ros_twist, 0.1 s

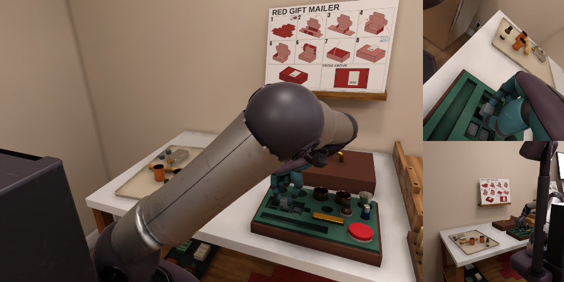R 443 -198 76, 0 1 -100, 2 100 1, 7, tips 16 31 124, 16 61 125, 7 45 63, -10 43 56, -22 42 50. Base. Camera -203 -313 521, 82 42 -39, 42 -90 -7

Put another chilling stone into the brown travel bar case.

twist: {linear: {x: 0.005, y: 0.005, z: -0.044}, angular: {x: -0.36, y: 0.01, z: 0.09}}
gripper: {position: 0.000}
thumb: {thumb_x: 0.000, thumb_y: 0.000, thumb_z: 0.000}
index: {index_x: 0.000, index_y: 0.000, index_z: 0.000}
middle: {middle_x: 0.000, middle_y: 0.000, middle_z: 0.000}
ring: {ring_x: 0.000, ring_y: 0.000, ring_z: 0.000}
little: {little_x: 0.000, little_y: 0.000, little_z: 0.000}
cmd_vel: {linear: {x: 0.000, y: 0.000}, angular: {z: 0.00}}
